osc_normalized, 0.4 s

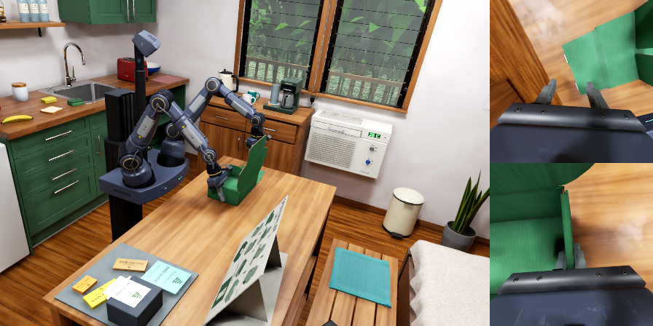R 526 -110 22, 42 0 -91, -1 -100 0, 9. L 520 299 75, 5 -2 -100, -44 -90 -1, 60. Base. Camera 1082 -1385 899, -31 84 -44, 92 39 10

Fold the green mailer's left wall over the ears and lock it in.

[0.000, 0.000, 0.000, 0.000, 0.000, 0.000, 1.00, 0.016, 0.235, -0.145, -0.002, 0.002, 0.428, -0.08, 0.000, 0.000, 0.000]
